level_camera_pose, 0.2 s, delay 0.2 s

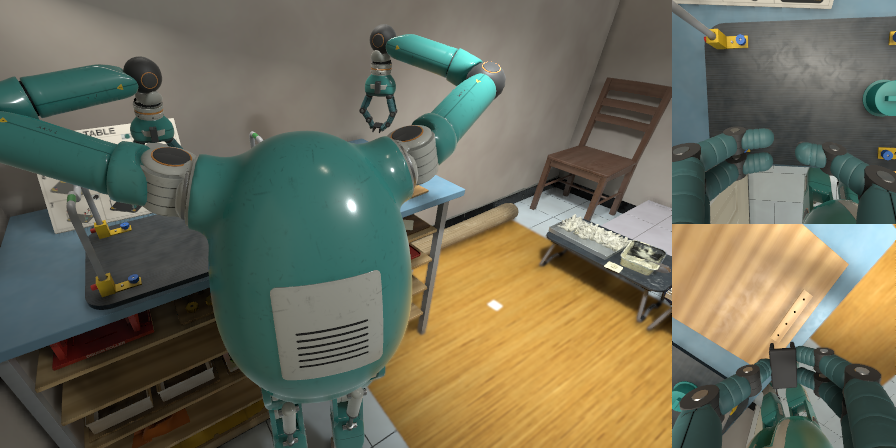R 126 337 1095, 0 100 1, 95 1 -30, 18, tips 0 -18 144, 12 17 146, -12 17 146. L -445 368 827, -16 98 10, 88 10 47, 18, tips 0 18 129, 12 -17 131, -12 -17 131. Base. Camera 1466, -1 54 84, 100 1 0
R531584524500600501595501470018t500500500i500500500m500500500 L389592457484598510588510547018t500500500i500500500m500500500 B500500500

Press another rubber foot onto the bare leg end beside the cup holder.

R528580522499600500593501464003t500529485i500476489m500477489 Lm500501500
